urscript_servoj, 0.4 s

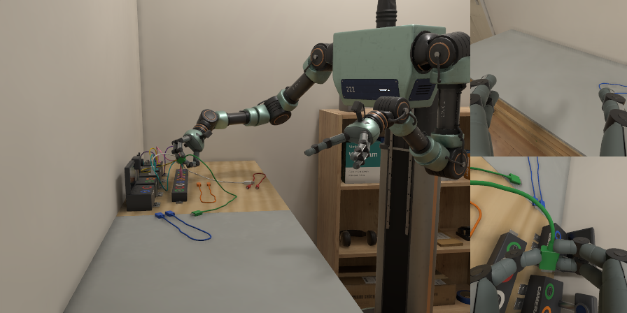R joints 1 50 87 96 -44 -31, 590 -414 936, 73 46 -50, 60 -10 79, 12, tips 0 -16 129, 12 12 129, -12 15 130. L joints -9 -1 137 0 -62 90, 532 235 1035, 91 0 -41, 0 -100 0, 126, tips 0 75 145, 12 -74 147, -12 -74 147. Torso joints 736. Base. Camera 1351 1014 1228, -56 -81 -17, -82 57 -1
servoj([0.0161, 0.8752, 1.5110, 1.6700, -0.7631, -0.5490]) # right
rq_move(231) # right
set_thumb([0.000, -0.016, 0.129]) # right
set_index([0.012, 0.012, 0.129]) # right
set_middle([-0.012, 0.015, 0.130]) # right
servoj([-0.1602, -0.0123, 2.3845, -0.0029, -1.0778, 1.5630]) # left
rq_move(0) # left
set_thumb([0.000, 0.075, 0.145]) # left
set_index([0.012, -0.074, 0.147]) # left
set_middle([-0.012, -0.074, 0.147]) # left
set_torso([0.736])
set_base([0.000, 0.000, 0.0000])

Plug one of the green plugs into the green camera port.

servoj([-0.0589, 0.8166, 1.4758, 1.8536, -0.3442, -0.3430]) # right
rq_move(255) # right
set_thumb([0.000, 0.002, 0.117]) # right
set_index([0.012, -0.001, 0.122]) # right
set_middle([-0.012, -0.003, 0.121]) # right
servoj([-0.1596, -0.0122, 2.3837, -0.0036, -1.0780, 1.5637]) # left
set_base([0.000, 0.000, 0.0003])
